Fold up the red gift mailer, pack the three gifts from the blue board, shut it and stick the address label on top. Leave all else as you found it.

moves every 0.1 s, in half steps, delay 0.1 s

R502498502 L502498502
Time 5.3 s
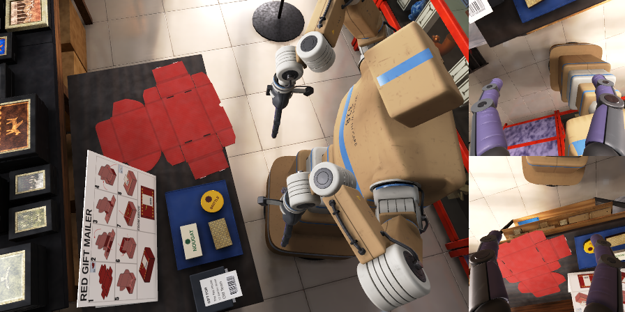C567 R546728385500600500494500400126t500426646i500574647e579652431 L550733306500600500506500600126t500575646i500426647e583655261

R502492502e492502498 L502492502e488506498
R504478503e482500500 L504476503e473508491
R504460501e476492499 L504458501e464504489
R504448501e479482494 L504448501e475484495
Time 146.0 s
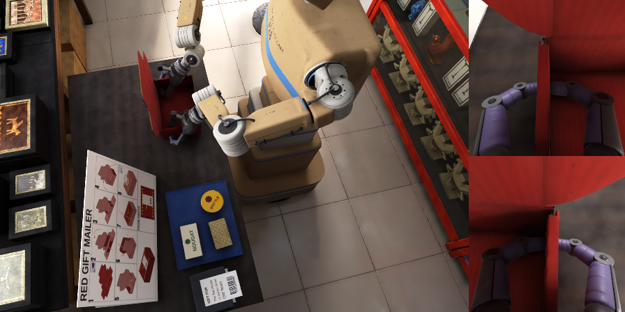C567 R443793447437576487480500598005t500491629i500513630e482719509 L456792395432571483477502597005t500510629i500489630e514715358

R508526502498500521500
R508526502498498520500
hold
hold
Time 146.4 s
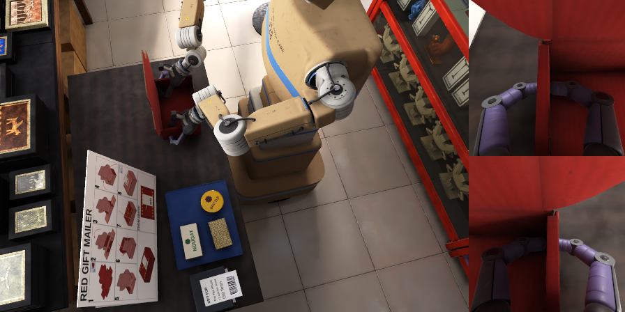C567 R442793447434574486482502598006t500492629i500515630e482721510 L456792395432571483477502597005t500510629i500488630e514715358

R511522506505496516500
R509514505506496515500 L502506501
R509508505507496513500
R507506504
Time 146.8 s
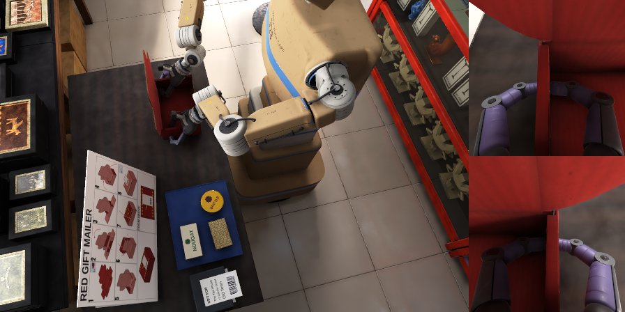C567 R443794447436576487481501598006t500491629i500514629e482721511 L456792395432571483477502597005t500510629i500488630e514715358

R506506501499498515500
R506506501
hold
R506506501497498510500t500503498i500493497 Lt500496498i500509495
R504500500498498504500t500506497i500489495e502502505 L504500502t500495497i500511494
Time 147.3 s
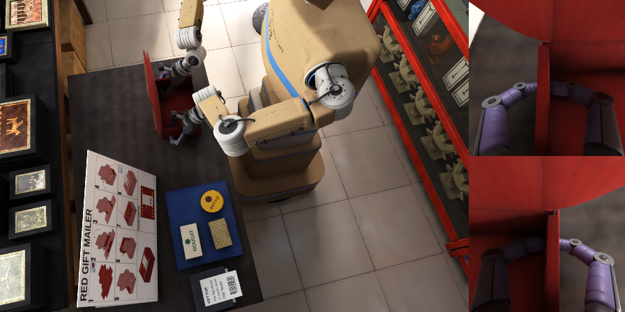C567 R443794447435575488481499598006t500491629i500513630e482721509 L456792395432571483477502597005t500510629i500489630e514715358

R504496500499500502500t500506496e503506504 L504498502i500512494
R504492500498500504500i500489494 L504496502
R503492495 L505494496
R503492481497496505500 L507494483500498504500
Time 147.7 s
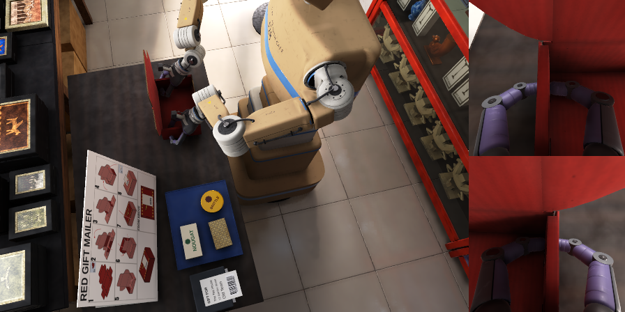C567 R443794448437576488481499598004t500492629i500513630e482722510 L456792395432571483477502597004t500510629i500489630e514715358

R503494470 L510496473500496504500
R501496464499496502500 L510498469500496504500
R501496469499496502500 L508498473499496502500
R503496481 L504498484
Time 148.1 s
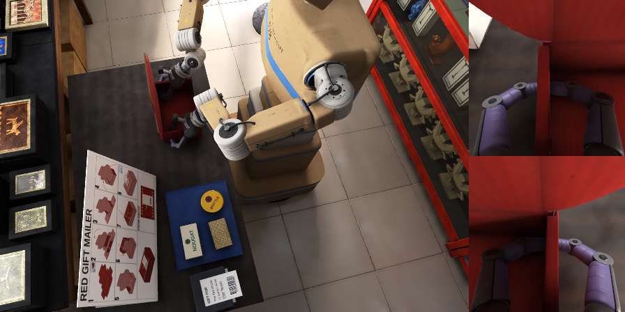C567 R443793443436575486479500598004t500492629i500513630e482721506 L457791390431570482475501597004t500510629i500489630e515715354

R504496493500498500500 L503498495
hold
hold
R504498497499500502500 B500503500
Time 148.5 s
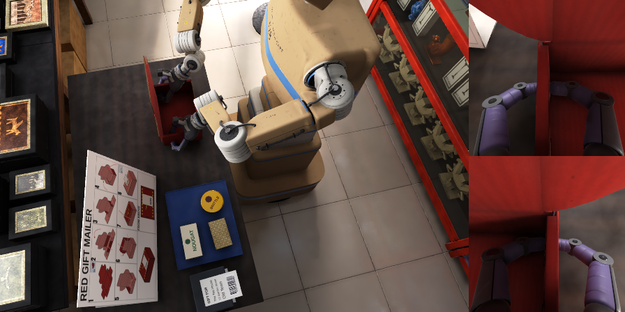C567 R443793441436575485477500597004t500492629i500513630e482721505 L458791388432570481474502597004t500510629i500489630e516714353

B500513500
B500528501
R506496494 L503498495501500503500 B500542501
B500553502
